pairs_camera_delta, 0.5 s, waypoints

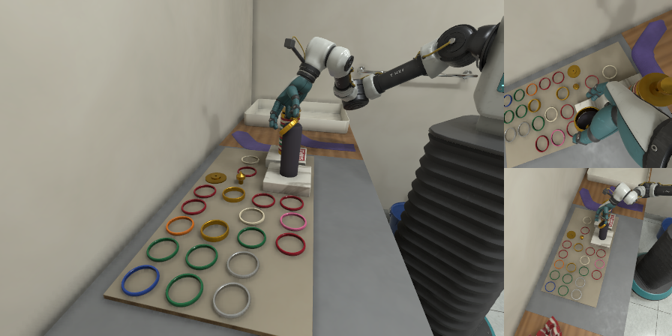R 97 -147 764, -16 92 -35, -57 20 79, 82, tips 15 -2 125, 23 96 125, 6 96 125, -10 40 66, -21 39 59. Base. Camera 438, 2 -89 -45

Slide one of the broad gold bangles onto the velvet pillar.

position x=-2 y=+1 z=+1 rotation rx=-1.6 ry=+1.5 rz=-3.6 grip=+2 thumb thumb_x=+0 thumb_y=-1 thumb_z=-1 index index_x=+1 index_y=+0 index_z=+0 middle middle_x=+0 middle_y=+1 middle_z=+0 ring ring_x=+0 ring_y=+1 ring_z=+0 little little_x=+0 little_y=+1 little_z=+0 | base forward=+0 left=+0 turn_left=+0.0
